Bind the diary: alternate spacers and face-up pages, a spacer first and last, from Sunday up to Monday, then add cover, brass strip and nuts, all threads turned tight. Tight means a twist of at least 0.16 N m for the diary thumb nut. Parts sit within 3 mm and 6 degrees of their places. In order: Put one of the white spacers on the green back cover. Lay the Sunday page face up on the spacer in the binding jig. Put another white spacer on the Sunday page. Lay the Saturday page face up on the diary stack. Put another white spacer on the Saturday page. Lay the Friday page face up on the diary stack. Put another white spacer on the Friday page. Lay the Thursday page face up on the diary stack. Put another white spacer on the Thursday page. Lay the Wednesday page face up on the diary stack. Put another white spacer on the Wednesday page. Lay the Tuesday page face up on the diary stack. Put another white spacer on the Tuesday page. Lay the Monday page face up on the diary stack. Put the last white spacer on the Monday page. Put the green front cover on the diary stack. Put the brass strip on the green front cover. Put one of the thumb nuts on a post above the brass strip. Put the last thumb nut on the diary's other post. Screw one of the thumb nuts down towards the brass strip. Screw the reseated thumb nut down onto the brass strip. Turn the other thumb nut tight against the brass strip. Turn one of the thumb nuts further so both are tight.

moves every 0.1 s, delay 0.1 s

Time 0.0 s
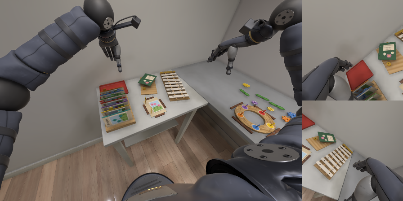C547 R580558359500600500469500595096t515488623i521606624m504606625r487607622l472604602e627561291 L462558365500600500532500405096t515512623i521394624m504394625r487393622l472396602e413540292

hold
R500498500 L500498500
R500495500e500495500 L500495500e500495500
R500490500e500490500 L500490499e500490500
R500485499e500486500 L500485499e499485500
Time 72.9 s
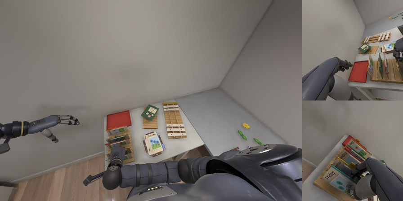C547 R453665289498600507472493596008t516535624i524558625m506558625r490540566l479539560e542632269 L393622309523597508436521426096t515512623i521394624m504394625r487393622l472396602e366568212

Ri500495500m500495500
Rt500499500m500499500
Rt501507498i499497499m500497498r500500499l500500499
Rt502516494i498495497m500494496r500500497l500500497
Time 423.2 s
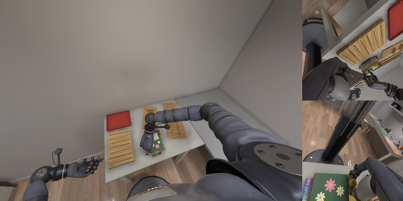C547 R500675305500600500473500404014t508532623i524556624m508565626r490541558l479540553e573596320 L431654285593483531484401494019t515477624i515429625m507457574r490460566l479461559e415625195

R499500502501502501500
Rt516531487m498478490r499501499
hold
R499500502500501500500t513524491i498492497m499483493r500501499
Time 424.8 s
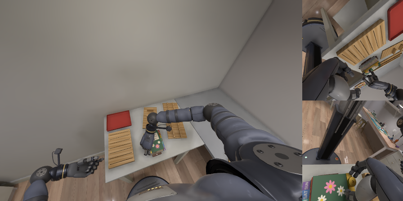C547 R499675305500600500467500406037t514521624i524573625m506573625r490540564l479539559e575596320 L431654285593483531484401494019t515477624i515429625m507457574r490460566l479461559e415625195

hold
Rr500500501
R500499499t501500500
R499493499
R500486501t501495500i500505500m500505500
R508481510t500488500i500512500m500512500
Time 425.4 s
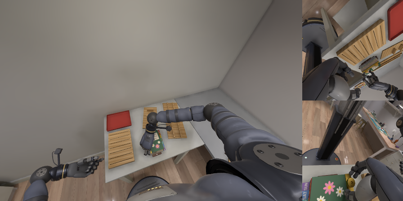C547 R499673305500600500467500406037t515521624i524573625m506573625r491540566l479539559e576596320 L431654285593483531484401494019t515477624i515429625m507457574r490460566l479461559e415625195

R517479519
R525478527m500506500
R529477530e522479503
R531476532e522478502
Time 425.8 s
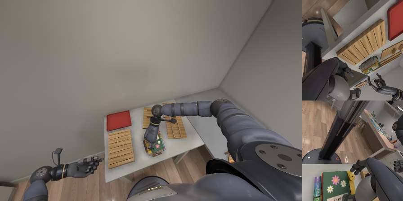C547 R507664314500600500467500406060t515510624i524584625m506584625r491540566l479539559e582590321 L431654285593483531484402494019t515477624i515429625m507457574r490460566l479461559e416625195

R531476532e520480500
R530477532
R530477532
R529478531
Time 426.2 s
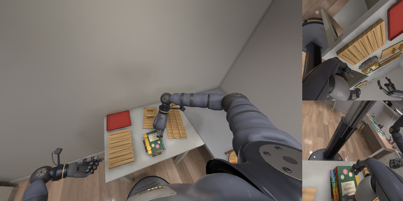C547 R520653328499600500467500406060t515509624i524584625m506584625r491540566l479539559e591581321 L431654285593483531484401494019t515477624i515429625m507457574r490460566l479461559e415625195

R527481528
R520485522
R513490515
R506495507
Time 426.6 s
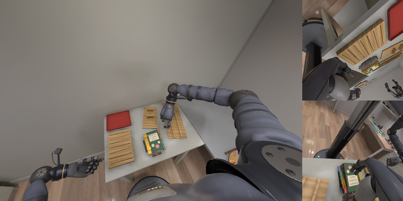C547 R530646339499600500467500406060t515509624i524584625m506584625r491540566l479539559e596576320 L431654285593483531484401494019t515477624i515429625m507457574r490460566l479461559e415625195

R502498502
hold
hold
hold
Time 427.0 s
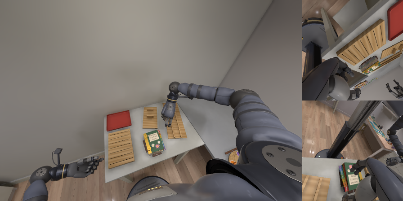C547 R532645340500600500467500406060t515509624i524584625m506584625r491540566l479539559e596575320 L431654285593483531484401494019t515477624i515429625m507457574r490460566l479461559e415625195

hold
hold
hold
hold
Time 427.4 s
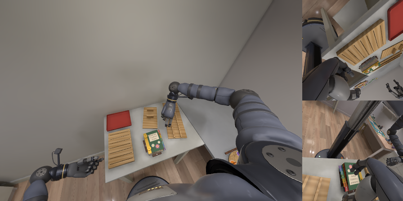C547 R532645340500600500467500406060t515509624i524584625m506584625r491540566l479539559e596575320 L431654285593483531484401494019t515477624i515429625m507457574r490460566l479461559e415625195

hold
hold
hold
hold
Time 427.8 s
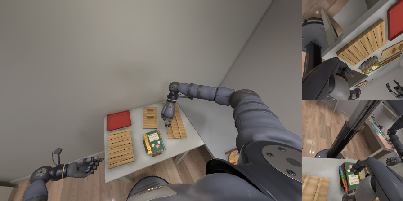C547 R532645340500600500467500406060t515509624i524584625m506584625r491540566l479539559e596575320 L431654285593483531484401494019t515477624i515429625m507457574r490460566l479461559e415625195

done
